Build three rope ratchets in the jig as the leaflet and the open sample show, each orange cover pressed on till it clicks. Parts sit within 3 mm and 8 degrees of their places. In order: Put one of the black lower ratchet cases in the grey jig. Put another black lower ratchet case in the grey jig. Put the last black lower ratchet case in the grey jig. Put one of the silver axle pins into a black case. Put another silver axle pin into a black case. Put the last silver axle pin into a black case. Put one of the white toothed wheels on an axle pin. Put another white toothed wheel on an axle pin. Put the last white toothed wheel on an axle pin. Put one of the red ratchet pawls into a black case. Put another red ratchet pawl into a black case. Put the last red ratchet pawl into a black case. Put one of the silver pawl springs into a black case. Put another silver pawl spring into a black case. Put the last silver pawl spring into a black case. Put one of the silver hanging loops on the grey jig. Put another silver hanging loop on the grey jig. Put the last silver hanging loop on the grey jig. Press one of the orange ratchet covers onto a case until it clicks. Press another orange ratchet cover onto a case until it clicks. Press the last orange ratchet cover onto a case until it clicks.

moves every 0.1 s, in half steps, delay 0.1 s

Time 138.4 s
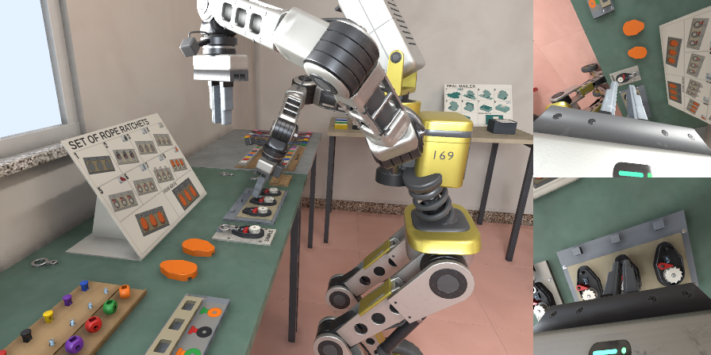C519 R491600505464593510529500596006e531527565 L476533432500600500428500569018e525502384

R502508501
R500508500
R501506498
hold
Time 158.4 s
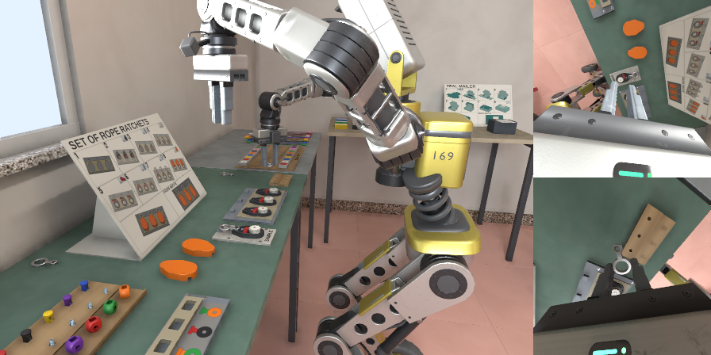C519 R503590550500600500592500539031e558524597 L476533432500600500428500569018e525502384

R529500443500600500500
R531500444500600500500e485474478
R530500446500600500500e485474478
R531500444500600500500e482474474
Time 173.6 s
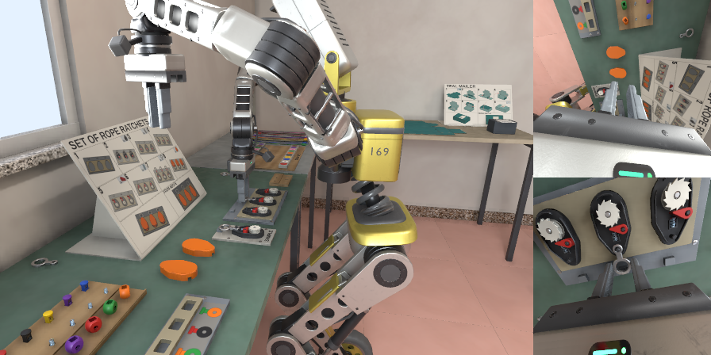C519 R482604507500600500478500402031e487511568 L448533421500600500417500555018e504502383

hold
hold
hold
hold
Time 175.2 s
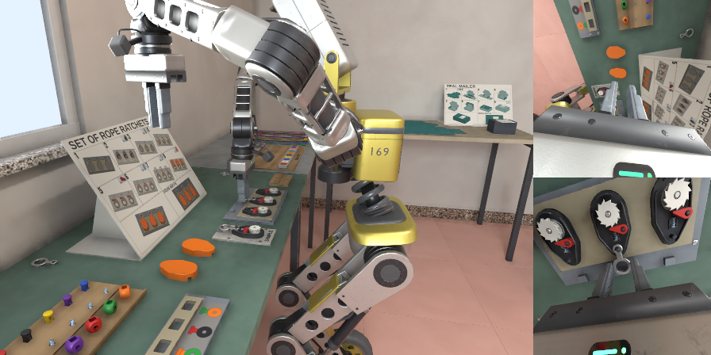C519 R482604507500600500478500402031e487511568 L448533421500600500417500555018e504502383

hold
hold
hold
hold
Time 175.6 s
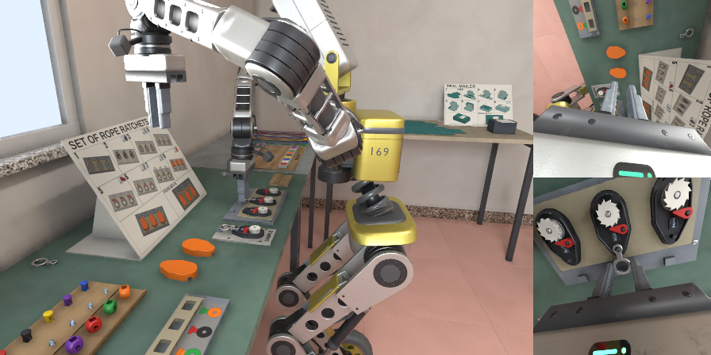C519 R482604507500600500478500402031e487511568 L448533421500600500417500555018e504502383

hold
hold
hold
hold
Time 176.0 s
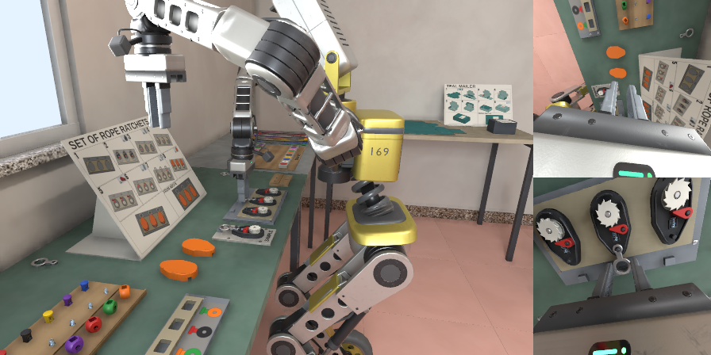C519 R482604507500600500478500402031e487511568 L448533421500600500417500555018e504502383

hold
hold
hold
hold
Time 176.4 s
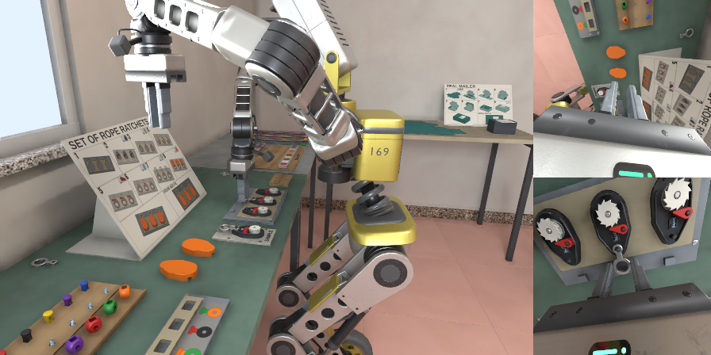C519 R482604507500600500478500402031e487511568 L448533421500600500417500555018e504502383

hold
hold
hold
hold
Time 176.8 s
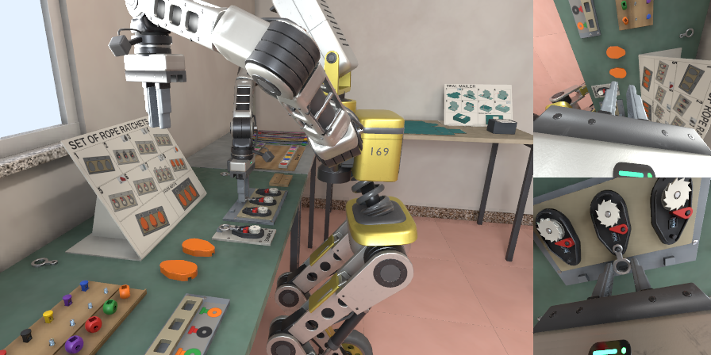C519 R482604507500600500478500402031e487511568 L448533421500600500417500555018e504502383

hold
hold
hold
hold
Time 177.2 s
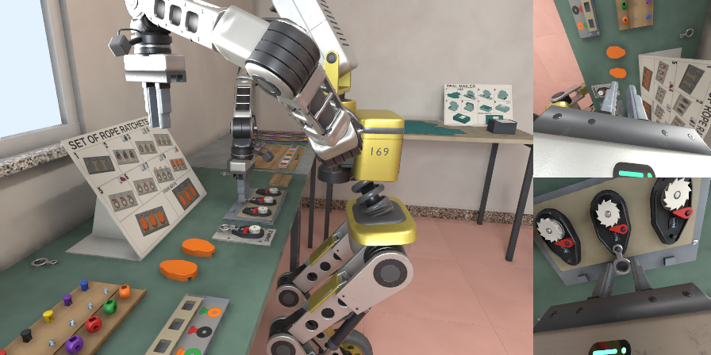C519 R482604507500600500478500402031e487511568 L448533421500600500417500555018e504502383

hold
hold
hold
hold
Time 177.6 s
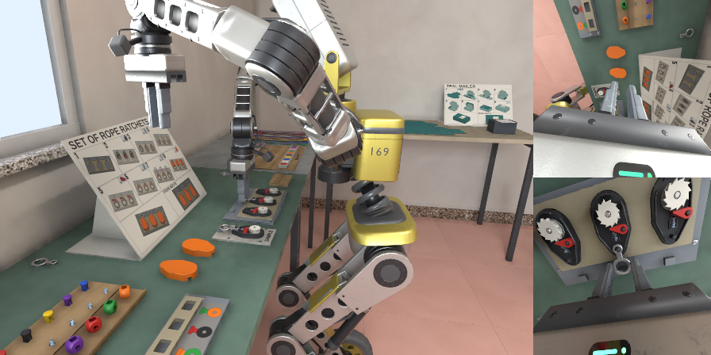C519 R482604507500600500478500402031e487511568 L448533421500600500417500555018e504502383

hold
hold
hold
hold
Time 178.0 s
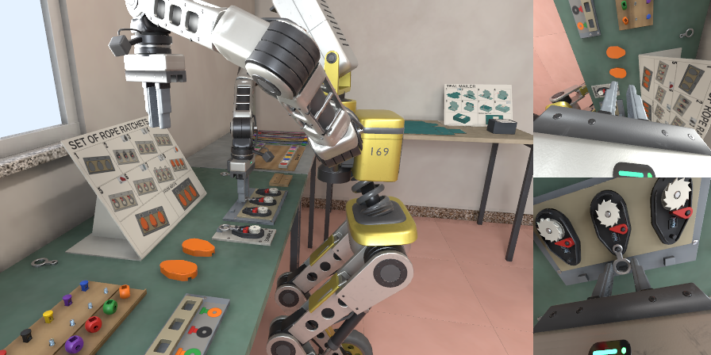C519 R482604507500600500478500402031e487511568 L448533421500600500417500555018e504502383

hold
hold
hold
hold
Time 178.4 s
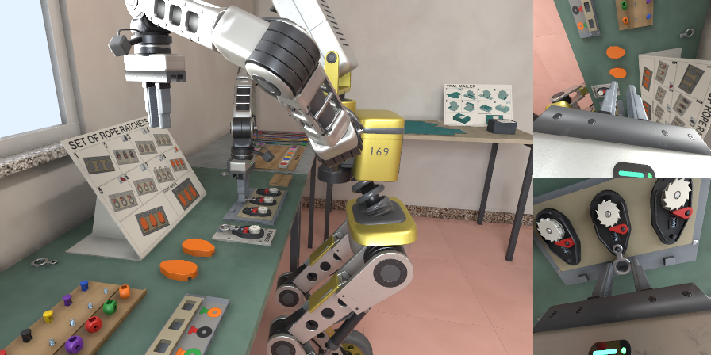C519 R482604507500600500478500402031e487511568 L448533421500600500417500555018e504502383

R500500500500500500513 L500500500500500500525
hold
hold
hold
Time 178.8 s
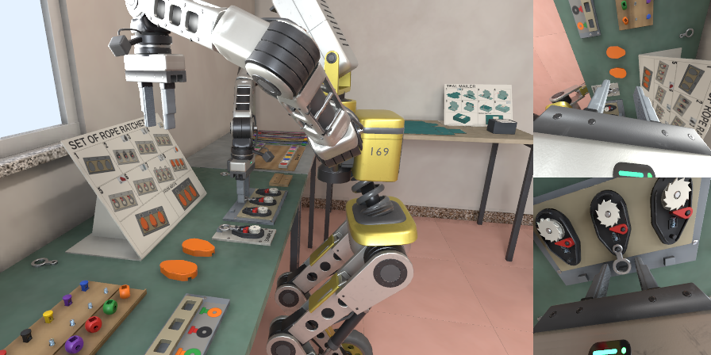C519 R482604507500600500478500402044e487511568 L448533421500600500417500555043e504502383

R500496500 L497504498500498500500
R500482500 L485514494503490499500
R501462503 L467532489506478497500
R499444511 L444554481509462496500
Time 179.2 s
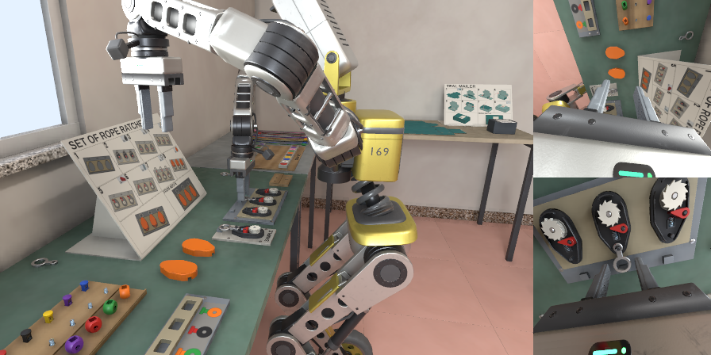C519 R482601507500600500478500402044e487510569 L446535420501600501414500551043e503502382

R495430529 L426572473512450495500
R490416554 L416580469514444496500e457538503
R488410576 L412582469514440496500e453548506
R485414588 L412584469514440499500e455550507
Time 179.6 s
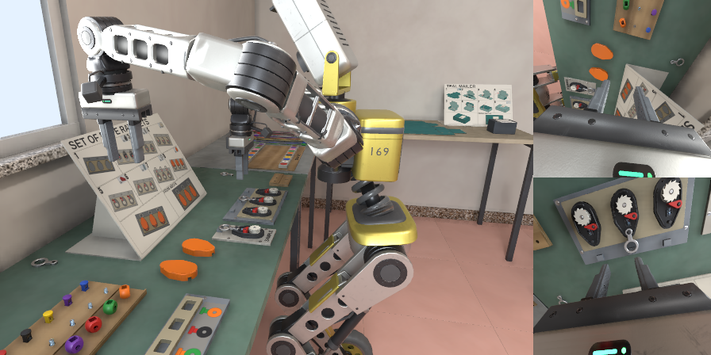C519 R480585516500600500478500402044e495504578 L430550414502599511401500517043e496508383

R484420594 L409584470515440502500
R485424597 L407582469516440504500e457548515
R484426599 L406582471515440506500e454552520
R483428600 L403582476515438506500
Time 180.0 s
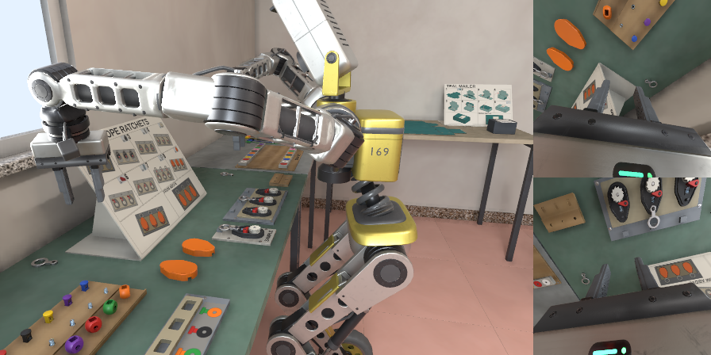C519 R477568536500600499478499402044e511504596 L411568407495598521404501473043e486518386

R482428602e559510542 L397578491514436508500
R482428602 L394568514514434512500
R482428602 L397558541513434514500
R482428602 L408546566511442513500
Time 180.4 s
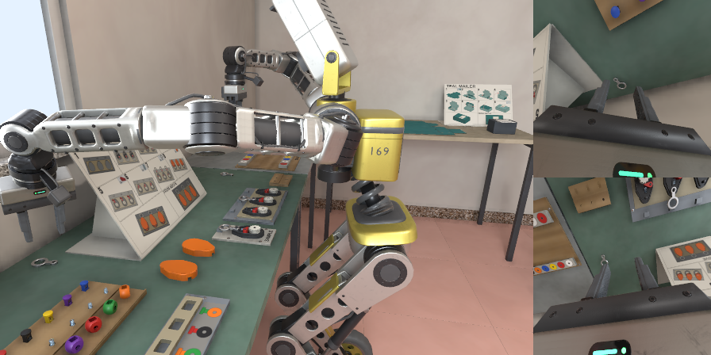C519 R474552557500600499478499402044e524507606 L390583407478594525426501432043e475528395

R480428601 L422540578508452511500
R482430598 L441550568504462509500
R486440584e510492499 L459558548503474506500
R489458560e503490495 L479554525503488504500
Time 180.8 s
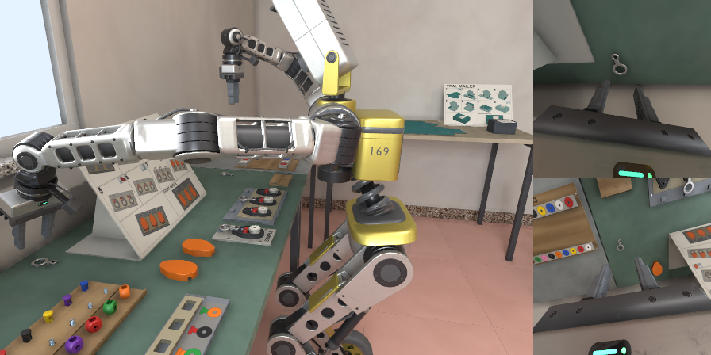C519 R470537577500600499478499402044e529509609 L375594421465591520452500412043e467535408

R491474536e500492496 L492538510501496503500
R496488516
hold
L500500500
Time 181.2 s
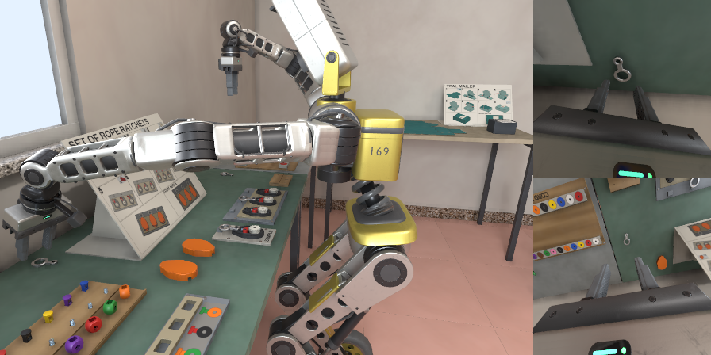C519 R469532584500600500478500402044e530507609 L374601423463591519455500410043e465540411

hold
hold
hold
hold
